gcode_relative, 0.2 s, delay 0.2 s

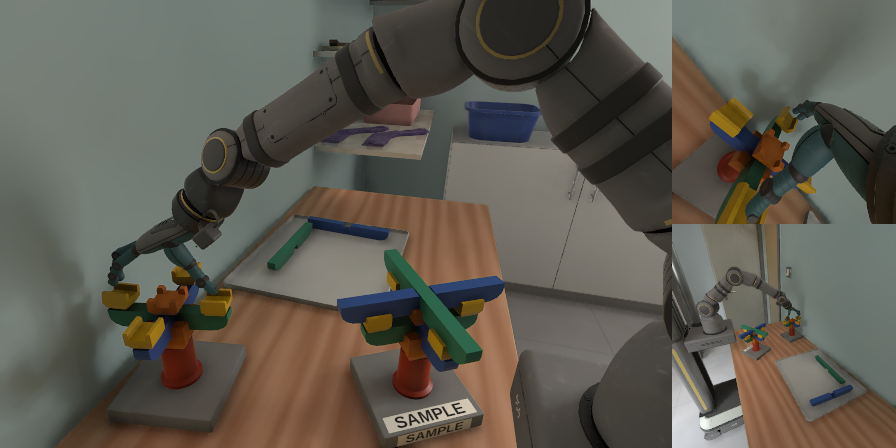R 634 -57 179, 4 1 -100, 98 17 4, 81, tips 13 -29 91, 18 108 91, 3 108 93. Base. Camera 289 314 492, 25 -87 -42, -96 -28 2

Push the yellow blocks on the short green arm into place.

G91 G1 X0.0 Y0.1 Z-1.4 A0.0 B0.0 C1.4 S80.6
